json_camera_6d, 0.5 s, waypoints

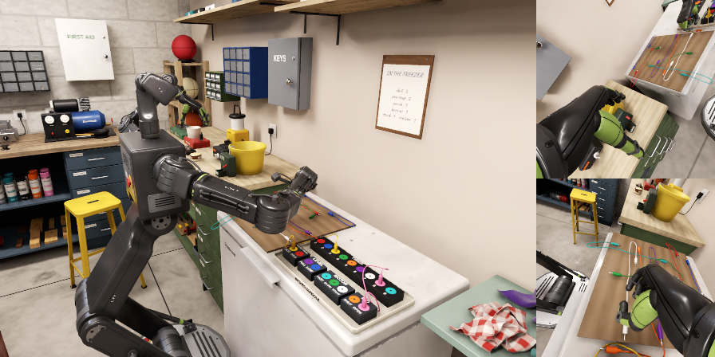R 28 145 1313, -30 93 20, -30 -29 91, 11, tips 17 28 106, 18 66 108, 6 43 74, -10 40 66, -21 39 60. L -355 -263 1646, -1 94 34, -100 -1 0, 96, tips 15 12 123, 21 -106 124, 4 -106 125, -13 -107 122, -28 -104 102. Base. Camera 686, 0 -94 -34
{"right": {"position": [0.028, 0.145, 1.313], "rotation": [-0.907, -0.210, -0.364, -0.297, -0.291, 0.909], "gripper": 0.011, "thumb": [0.017, 0.028, 0.106], "index": [0.018, 0.066, 0.108], "middle": [0.006, 0.043, 0.074], "ring": [-0.010, 0.040, 0.066], "little": [-0.021, 0.039, 0.060]}, "left": {"position": [-0.355, -0.263, 1.646], "rotation": [0.001, 0.341, -0.940, -1.000, -0.011, -0.005], "gripper": 0.096, "thumb": [0.015, 0.012, 0.123], "index": [0.021, -0.106, 0.124], "middle": [0.004, -0.106, 0.125], "ring": [-0.013, -0.107, 0.122], "little": [-0.028, -0.104, 0.102]}, "base": [0.000, 0.000, 0.000]}

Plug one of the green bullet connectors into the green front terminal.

{"right": {"position": [-0.023, 0.181, 1.420], "rotation": [-0.779, -0.240, -0.580, -0.518, -0.275, 0.810], "gripper": 0.011, "thumb": [0.017, 0.028, 0.106], "index": [0.017, 0.066, 0.108], "middle": [0.006, 0.043, 0.074], "ring": [-0.010, 0.040, 0.065], "little": [-0.021, 0.039, 0.060]}, "left": {"position": [-0.355, -0.263, 1.647], "rotation": [0.001, 0.341, -0.940, -1.000, -0.011, -0.005], "gripper": 0.096, "thumb": [0.015, 0.012, 0.123], "index": [0.021, -0.106, 0.124], "middle": [0.004, -0.106, 0.125], "ring": [-0.013, -0.107, 0.122], "little": [-0.028, -0.104, 0.102]}, "base": [0.000, 0.000, 0.000]}
